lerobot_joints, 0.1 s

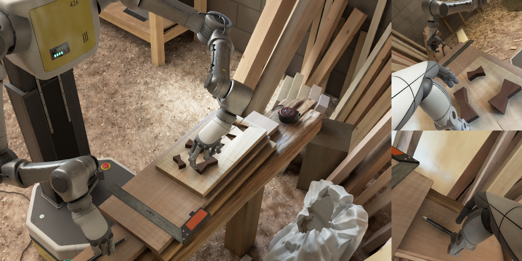R joints 7 20 -13 113 2 -82 33, 570 -325 805, 0 0 -100, 97 -24 0, 11, tips 17 32 122, 18 70 124, 7 47 80, -11 43 71. L joints 53 41 -56 94 94 -66 -49, 613 89 864, 0 -1 -100, 18 98 -1, 86, tips 10 0 134, 25 -102 135, 6 -102 135, -11 -43 71. Torso joints 753. Base. Camera 1196 -716 1893, -45 58 -68, 79 62 1
{"right_j1.pos": 6.6, "right_j2.pos": 20.3, "right_j3.pos": -12.6, "right_j4.pos": 113.0, "right_j5.pos": 1.9, "right_j6.pos": -82.5, "right_j7.pos": 33.4, "right_grip.pos": 10, "right_thumb_x.pos": 16.6, "right_thumb_y.pos": 31.7, "right_thumb_z.pos": 122.1, "right_index_x.pos": 17.8, "right_index_y.pos": 70.1, "right_index_z.pos": 123.6, "right_middle_x.pos": 6.7, "right_middle_y.pos": 46.7, "right_middle_z.pos": 79.9, "right_ring_x.pos": -10.7, "right_ring_y.pos": 43.5, "right_ring_z.pos": 71.2, "left_j1.pos": 53.4, "left_j2.pos": 41.2, "left_j3.pos": -55.6, "left_j4.pos": 93.9, "left_j5.pos": 93.7, "left_j6.pos": -66.4, "left_j7.pos": -49.0, "left_grip.pos": 83, "left_thumb_x.pos": 10.3, "left_thumb_y.pos": 0.1, "left_thumb_z.pos": 133.9, "left_index_x.pos": 25.3, "left_index_y.pos": -101.9, "left_index_z.pos": 135.3, "left_middle_x.pos": 6.4, "left_middle_y.pos": -102.2, "left_middle_z.pos": 135.3, "left_ring_x.pos": -10.8, "left_ring_y.pos": -43.2, "left_ring_z.pos": 71.1, "t1.pos": 753.2, "forward.pos": 0.0, "left.pos": 0.0, "turn_left.pos": 0.0}

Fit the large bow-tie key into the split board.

{"right_j1.pos": 6.6, "right_j2.pos": 20.3, "right_j3.pos": -12.5, "right_j4.pos": 113.0, "right_j5.pos": 1.9, "right_j6.pos": -82.5, "right_j7.pos": 33.4, "right_grip.pos": 10, "right_thumb_x.pos": 16.2, "right_thumb_y.pos": 32.4, "right_thumb_z.pos": 121.4, "right_index_x.pos": 17.7, "right_index_y.pos": 70.2, "right_index_z.pos": 123.7, "right_middle_x.pos": 6.6, "right_middle_y.pos": 46.9, "right_middle_z.pos": 79.5, "right_ring_x.pos": -10.3, "right_ring_y.pos": 43.8, "right_ring_z.pos": 71.2, "left_j1.pos": 53.6, "left_j2.pos": 40.6, "left_j3.pos": -57.3, "left_j4.pos": 92.8, "left_j5.pos": 93.5, "left_j6.pos": -65.1, "left_j7.pos": -50.2, "left_grip.pos": 83, "left_thumb_x.pos": 10.1, "left_thumb_y.pos": 0.4, "left_thumb_z.pos": 133.9, "left_index_x.pos": 25.2, "left_index_y.pos": -102.0, "left_index_z.pos": 135.3, "left_middle_x.pos": 6.4, "left_middle_y.pos": -102.4, "left_middle_z.pos": 135.3, "left_ring_x.pos": -10.0, "left_ring_y.pos": -43.2, "left_ring_z.pos": 71.2, "t1.pos": 753.0, "forward.pos": 0.0, "left.pos": -0.1, "turn_left.pos": 0.0}
